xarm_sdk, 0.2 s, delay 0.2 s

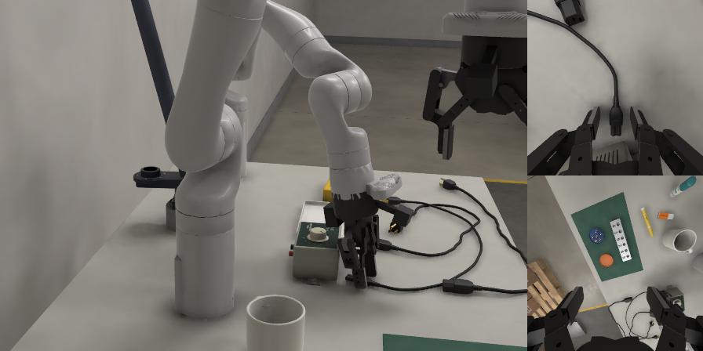R 400 -582 342, 5 2 -100, -89 45 -4, 85. L 327 -246 26, 18 -10 -98, -47 -88 0, 44. Camera 147 -1324 561, 0 95 -32, 100 1 2
right.set_servo_cartesian([400.4, -582.5, 341.6, -177.8, 2.3, -116.7])
right.set_gripper_position(849)
left.set_servo_cartesian([327.4, -245.7, 26.0, -179.9, -12.0, -27.9])
left.set_gripper_position(435)

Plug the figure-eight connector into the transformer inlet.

left.set_servo_cartesian([327.3, -245.6, 26.1, -179.9, -12.0, -27.9])
left.set_gripper_position(2)
